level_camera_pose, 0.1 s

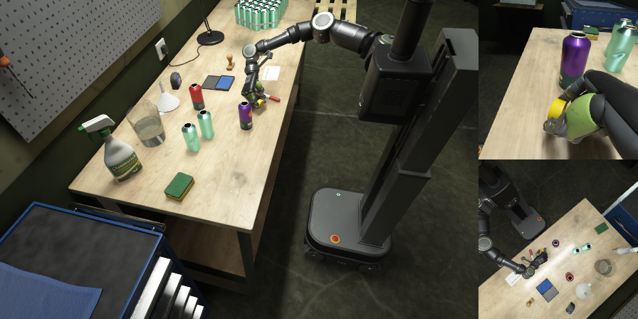R 31 738 958, 47 80 -37, -62 0 -79, 16, tips 17 33 114, 17 80 113, 7 50 62, -12 48 55, -26 46 51. Camera 1661, -6 75 66, 100 8 0
R508684490547580463438500421016t500500500i500500500m500500500r500500500l500500500

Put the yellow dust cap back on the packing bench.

R507688490547580463438500421001t502513496i500494500
